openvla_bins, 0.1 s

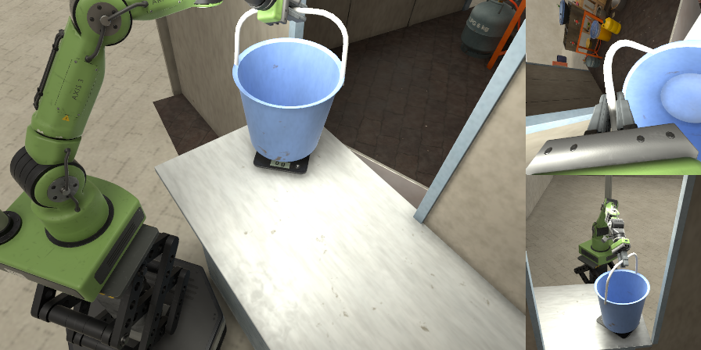R 87 -386 881, 64 -3 77, -10 99 13, 15. Camera 1608, 0 -64 -77

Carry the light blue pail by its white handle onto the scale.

127 126 130 128 128 127 1
